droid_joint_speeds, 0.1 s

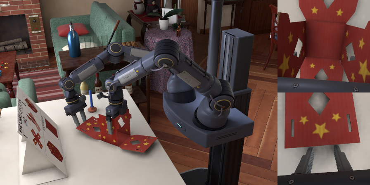R joints 18 70 33 49 -38 79 -116, 611 -201 19, -18 24 -95, 80 60 0, 40. L joints -19 52 13 89 -35 55 0, 470 -15 78, 0 0 -100, -80 -60 0, 107. Torso joints 504. Base. Camera 815 1215 893, -31 -84 -45, -93 36 -3

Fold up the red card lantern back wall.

[-0.05, -0.33, 0.10, 0.37, 0.17, 0.09, 0.24, 0.63, 0.00, 0.00, 0.00, 0.00, 0.00, 0.00, 0.00, 0.03, -0.001, 0.000, 0.000, 0.00]
